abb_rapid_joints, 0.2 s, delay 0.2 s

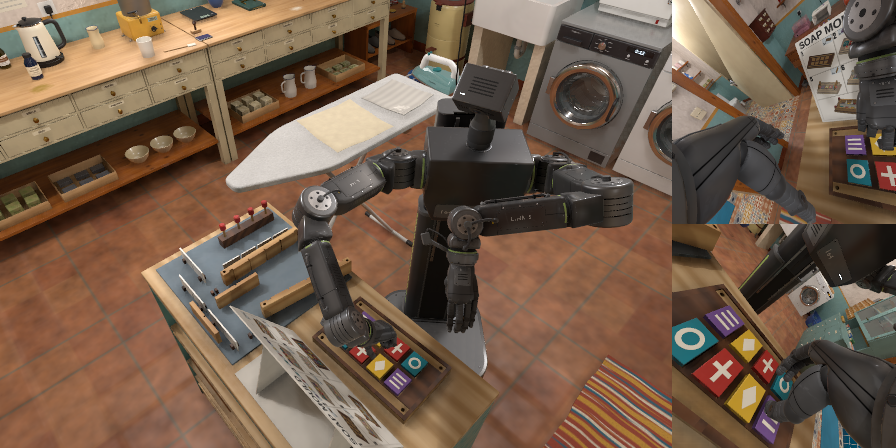R joints 103 46 -122 76 143 -80 -129, 508 -240 937, 14 16 -98, -77 64 0, 34, tips 13 16 104, 20 62 105, 6 62 105, -9 34 55, -18 33 50. L joints 119 5 -100 96 80 -80 93, 489 -91 1092, 0 0 -100, -100 0 0, 81, tips 13 10 103, 18 -89 104, 3 -90 105, -11 -90 102, -24 -88 86. Torso joints 703. Base. Camera 1101 -272 1936, -71 -8 -70, -9 100 -2
T_ROB_R: MoveAbsJ [103.5,45.8,-122.0,76.3,143.5,-80.5,-128.6], vmax, fine, tool0;
T_ROB_R: g_MoveTo 33.6;
T_ROB_R: Set_thumb [12.9,15.8,104.5];
T_ROB_R: Set_index [20.2,62.2,105.5];
T_ROB_R: Set_middle [5.6,61.8,105.2];
T_ROB_R: Set_ring [-8.5,34.0,55.3];
T_ROB_R: Set_little [-18.1,33.0,50.0];
T_ROB_L: MoveAbsJ [118.5,5.2,-100.4,96.4,80.2,-80.1,92.8], vmax, fine, tool0;
T_ROB_L: g_MoveTo 80.6;
T_ROB_L: Set_thumb [12.6,10.3,103.3];
T_ROB_L: Set_index [17.7,-89.0,104.3];
T_ROB_L: Set_middle [3.3,-89.5,105.3];
T_ROB_L: Set_ring [-10.6,-90.1,102.1];
T_ROB_L: Set_little [-23.6,-87.9,85.7];
Set_torso [703.4];
Set_base [0.0,0.0,0.0];

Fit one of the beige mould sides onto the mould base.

T_ROB_R: MoveAbsJ [104.9,45.4,-123.4,76.2,144.7,-80.8,-128.8], vmax, fine, tool0;
T_ROB_R: g_MoveTo 26.0;
T_ROB_R: Set_thumb [12.9,18.8,104.3];
T_ROB_R: Set_index [20.1,59.6,105.4];
T_ROB_R: Set_middle [5.5,59.8,105.0];
T_ROB_R: Set_ring [-8.5,33.5,55.6];
T_ROB_R: Set_little [-17.2,32.8,49.7];
T_ROB_L: MoveAbsJ [118.6,5.2,-100.3,96.4,80.3,-80.1,92.8], vmax, fine, tool0;
